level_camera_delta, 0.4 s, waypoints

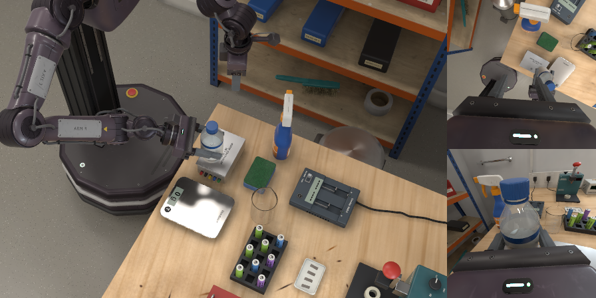R 7 1505 906, 96 26 -9, -10 0 -100, 59. L 53 1330 1010, 0 100 0, -5 0 -100, 59. Camera 1643, 1 86 51, 100 -1 0

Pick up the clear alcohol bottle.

R550495580500490500495 L500500500
